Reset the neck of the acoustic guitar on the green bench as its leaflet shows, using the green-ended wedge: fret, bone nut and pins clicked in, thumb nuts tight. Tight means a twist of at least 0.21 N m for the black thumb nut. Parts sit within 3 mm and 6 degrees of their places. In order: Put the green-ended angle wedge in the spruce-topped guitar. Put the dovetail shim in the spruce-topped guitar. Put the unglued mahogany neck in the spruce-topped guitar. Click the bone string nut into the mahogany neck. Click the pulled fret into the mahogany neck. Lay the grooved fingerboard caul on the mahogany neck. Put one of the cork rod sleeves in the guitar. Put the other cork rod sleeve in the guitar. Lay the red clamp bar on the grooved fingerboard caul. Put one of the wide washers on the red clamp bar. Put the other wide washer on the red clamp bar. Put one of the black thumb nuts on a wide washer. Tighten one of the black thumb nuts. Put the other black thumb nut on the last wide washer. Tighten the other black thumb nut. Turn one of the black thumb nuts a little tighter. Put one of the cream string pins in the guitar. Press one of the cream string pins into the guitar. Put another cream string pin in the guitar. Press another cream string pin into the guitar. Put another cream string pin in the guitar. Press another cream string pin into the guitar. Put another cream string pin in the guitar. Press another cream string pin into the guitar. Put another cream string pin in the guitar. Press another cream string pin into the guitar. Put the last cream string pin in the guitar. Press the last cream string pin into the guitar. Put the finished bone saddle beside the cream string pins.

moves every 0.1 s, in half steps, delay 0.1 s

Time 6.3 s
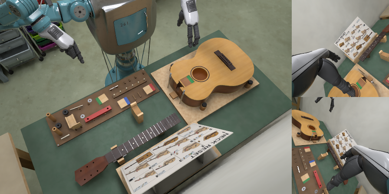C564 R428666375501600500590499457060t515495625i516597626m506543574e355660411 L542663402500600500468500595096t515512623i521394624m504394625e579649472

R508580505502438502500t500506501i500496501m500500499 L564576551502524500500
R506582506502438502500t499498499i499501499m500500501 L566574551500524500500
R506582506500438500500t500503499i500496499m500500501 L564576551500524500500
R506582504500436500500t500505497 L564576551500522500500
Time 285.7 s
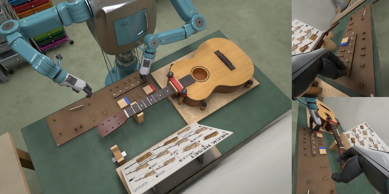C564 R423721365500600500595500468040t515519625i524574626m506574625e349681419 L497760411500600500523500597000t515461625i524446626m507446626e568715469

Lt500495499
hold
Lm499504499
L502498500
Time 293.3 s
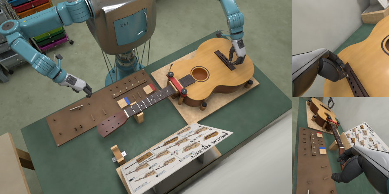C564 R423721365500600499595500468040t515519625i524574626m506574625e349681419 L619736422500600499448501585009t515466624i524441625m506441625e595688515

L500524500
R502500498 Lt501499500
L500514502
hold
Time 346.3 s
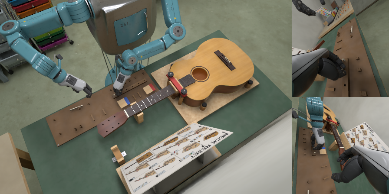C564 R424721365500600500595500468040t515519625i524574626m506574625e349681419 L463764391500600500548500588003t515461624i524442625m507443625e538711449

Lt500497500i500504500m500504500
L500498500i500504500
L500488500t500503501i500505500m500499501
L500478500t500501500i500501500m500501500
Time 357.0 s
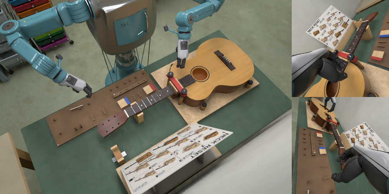C564 R424721365500600499595500468040t515519625i524574626m506574625e349681419 L536724409500600500495500600017t515469624i524437625m506437625e588691483

L394508466500520502500e454510418
L396524468500520502500
L398538471500520500500
L400544471500520500500
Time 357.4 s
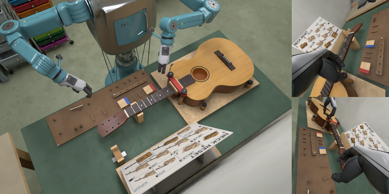C564 R424721365500600500595500468040t515519625i524574626m506574625e349681419 L514729403500600501510500599017t515469624i524437625m506436625e577694466

L400546469500520500500
L400548469498520502500
L400546471498518502500e431520453
L400546471498518500500
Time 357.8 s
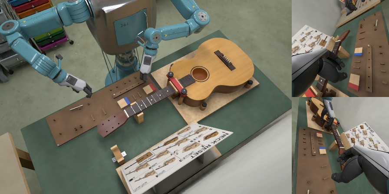C564 R424721365500600500595500468040t515519625i524574626m506574625e349681419 L492739397500600501524499597018t515469624i524437625m506436625e563700455

L400544469498520500500
L400546469500520502500
L402546469500518502500
L404544471498518500500
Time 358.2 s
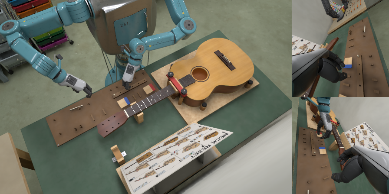C564 R424721365500600500595500468040t515519625i524574626m506574625e349681419 L471748390500600501538499593018t515469624i524437625m506436625e545704447

L410542473498518500500e419508478
L428534477498514502500
L449522482498510502500
L475512492
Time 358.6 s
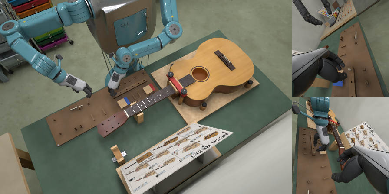C564 R423721365500600500595500468040t515519625i524574626m506574625e349681419 L456755386500600501547499588018t515469624i524437625m506436625e532705444

L492504497
hold
hold
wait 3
L502518500
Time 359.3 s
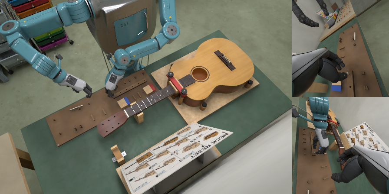C564 R424721365500600500595500468040t515519625i524574626m506574625e349681419 L454756385500600500548500588018t515469624i524437625m506436625e529705444

L502536500t500498500i500502500m500502500
L502540500t500497499i500501500m500501500
L500532500t501495499i500501500
L500520500t501500500
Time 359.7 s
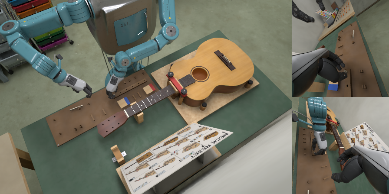C564 R424721365500600500595500468040t515519625i524574626m506574625e349681419 L454762385500600500548500588014t515467624i524438625m506438625e528709445

Lt500497500i500501500m500501500
hold
Lt499500500
Lt500497500i500504500m500504500
Li500504500m500504500
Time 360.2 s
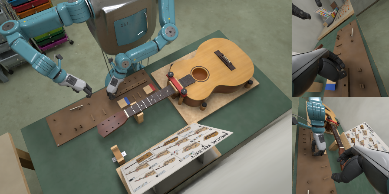C564 R424721365500600500595500468040t515519625i524574626m506574625e349681419 L454764385500600500548500588011t515465624i524439625m506438625e528709446

Li500505500m500504500
Lt500499500i500501500m500501500
Lt500497499i500501499m500501499
Lt500497500i500504500m500504500
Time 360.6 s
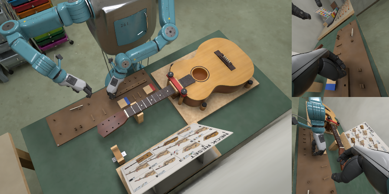C564 R424721365500600500595500468040t515519625i524574626m506574625e349681419 L454764385500600500548500588004t515462624i524443625m506442625e528709446

hold
L500498500
L500488500t500501500i500501500m500499500
L500478500t500497499m500501499
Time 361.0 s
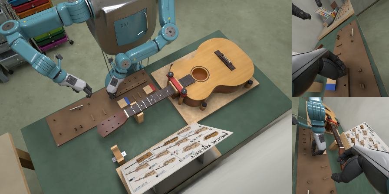C564 R424721365500600500595500468040t515519625i524574626m506574625e349681419 L454764385500600500548500588000t515461624i524446626m506445625e528709446

L500470500
L500470500t500495499i499502499m500502499
L500480500t500496499
Lt500497499
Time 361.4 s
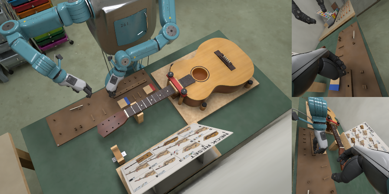C564 R424721365500600500595500468040t515519625i524574626m506574625e349681419 L454758385500600500548500588000t516460624i524446625m506445625e529707445

Lm500502499
hold
L504500502
L518492507502498500500e520492499
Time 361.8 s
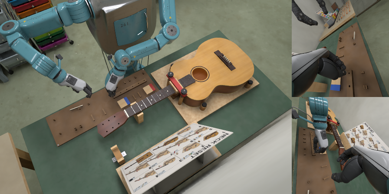C564 R424721365500600500595500468040t515519625i524574626m506574625e349681419 L454757385500600500548500588000t515460624i523446625m506445625e529707445

L539482513502492500500e540490503
L563474521500488500500e563492511
L584470528500484500500
L594468533500482500500
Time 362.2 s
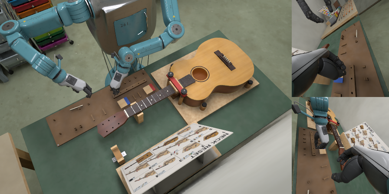C564 R423721365500600500595500468040t515519625i524574626m506574625e349681419 L464753389500600500542500591000t515460624i523446625m506445625e542705447

L596468533500482500500
L596466533502482500500
L598466533502480498500e579482538
L598468535502480498500e575478542
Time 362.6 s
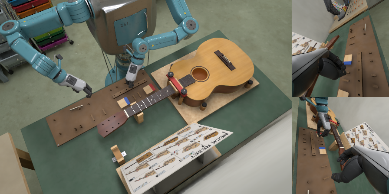C564 R424721365500600500595500468040t515519625i524574626m506574625e349681419 L482747395499600500531501595000t515460624i523446625m506445625e555705452

L598468535502480500500e573480549
L598466533502482500500e570480553
L598468533502482498500e566478557
L598468533502480498500e562478561
